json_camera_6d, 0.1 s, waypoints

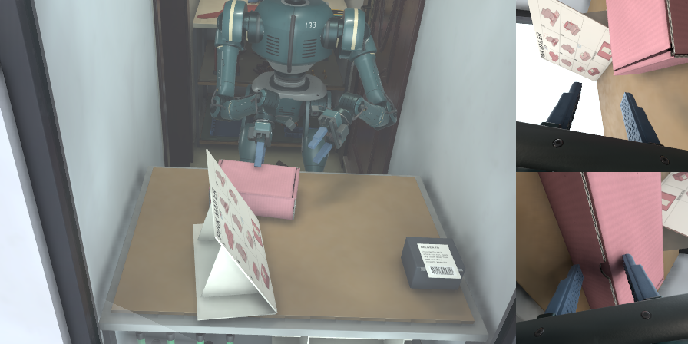R 2 -20 1591, -14 97 -20, -7 -21 -98, 51. L 164 -57 1499, -57 71 -42, 30 65 70, 50. Base. Camera 1769, 4 -82 -57
{"right": {"position": [0.002, -0.020, 1.591], "rotation": [0.988, 0.119, -0.096, -0.070, -0.209, -0.975], "gripper": 0.051}, "left": {"position": [0.164, -0.057, 1.499], "rotation": [-0.769, -0.272, 0.579, 0.297, 0.649, 0.700], "gripper": 0.050}, "base": [0.000, 0.000, 0.000]}

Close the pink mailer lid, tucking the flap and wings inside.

{"right": {"position": [0.002, -0.015, 1.598], "rotation": [0.988, 0.119, -0.095, -0.069, -0.206, -0.976], "gripper": 0.051}, "left": {"position": [0.164, -0.057, 1.499], "rotation": [-0.774, -0.271, 0.572, 0.296, 0.644, 0.705], "gripper": 0.050}, "base": [0.000, 0.000, 0.000]}
